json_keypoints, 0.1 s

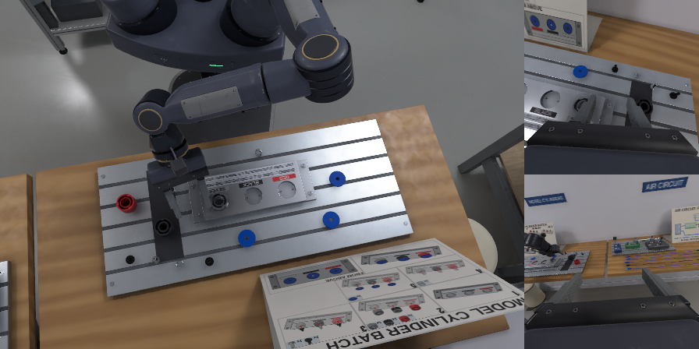R 237 -498 274, 91 30 -30, 31 -95 -2, 110. L 572 65 69, 59 29 -75, 45 -89 0, 56. Base. Camera 759 202 876, -32 1 -95, -10 99 4
{"right": {"points": [128.3, -534.0, 309.7, 216.9, -436.1, 275.1, 257.2, -559.7, 273.0]}, "left": {"points": [501.5, 30.2, 158.8, 589.2, 31.5, 68.6, 555.5, 99.2, 68.4]}, "base": [0.0, 0.0, 0.000]}

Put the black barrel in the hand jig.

{"right": {"points": [128.4, -534.2, 309.3, 217.0, -436.3, 274.8, 257.4, -559.8, 272.8]}, "left": {"points": [517.7, -4.6, 151.6, 607.8, -11.7, 64.0, 581.7, 59.2, 64.0]}}
